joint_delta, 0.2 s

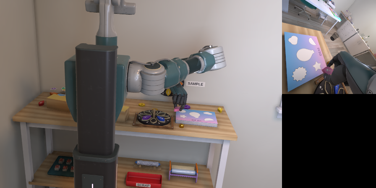R joints 102 49 -119 94 -79 108 1, 452 -302 72, -6 4 -100, -78 -63 2, 12, tips 15 28 124, 15 65 125, 7 45 64, -10 42 58, -22 41 52. Torso joints 634. Base. Camera -934 -203 639, 94 7 -34, 9 -99 5

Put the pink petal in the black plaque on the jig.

R495441507501489498465488t500508499i501492498m500500500r500500500l501499500 T499 B500500500
